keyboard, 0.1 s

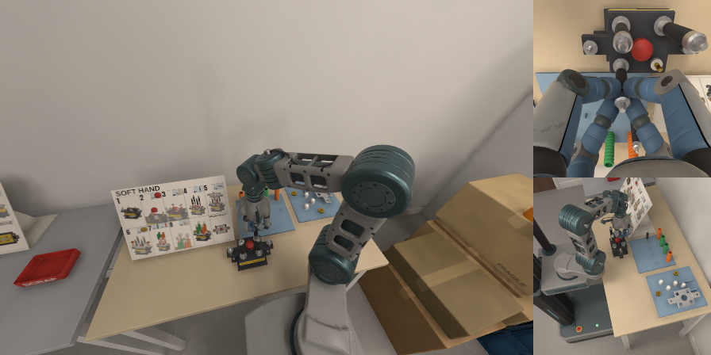R -42 568 374, -2 100 0, -84 -2 54, 11, tips 0 -15 157, 15 0 157, 0 15 157, -15 0 157. Base. Camera 747, 0 67 75, 100 0 0

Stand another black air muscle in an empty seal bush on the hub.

> r1 z6 thumb 0 -2 0 index 3 0 0 middle 0 3 0 ring -3 0 0
